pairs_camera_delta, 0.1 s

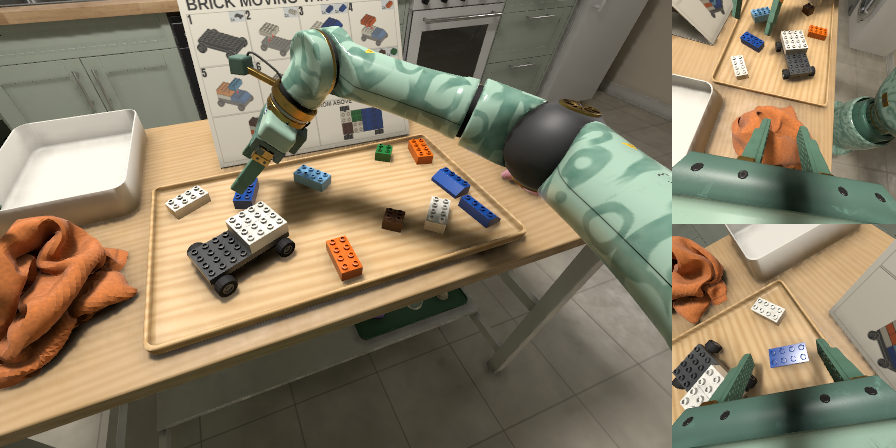R -149 -93 530, -63 56 54, -2 -70 71, 86. L -366 0 324, 57 40 71, 34 67 -66, 37. Base. Head -21 45. Camera 380, 0 -70 -71

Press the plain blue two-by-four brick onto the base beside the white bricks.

R: position x=+0 y=+0 z=+0 rotation rx=+0.1 ry=+0.1 rz=+0.0 | L: position x=+0 y=+0 z=+0 | base forward=+0 left=+0 turn_left=+0.0 | head pan=+0.0 tilt=+0.1
